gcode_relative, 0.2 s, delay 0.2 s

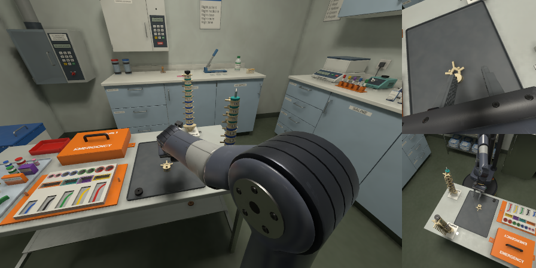R 553 130 115, 64 -3 -77, -5 -100 1, 46. Base. Head -12 32. Camera 28 134 540, 83 -18 -53, -21 -98 0

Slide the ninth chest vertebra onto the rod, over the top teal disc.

G91 G1 X6.5 Y14.5 Z-15.9 A-0.1 B0.1 C-0.3 S45.9
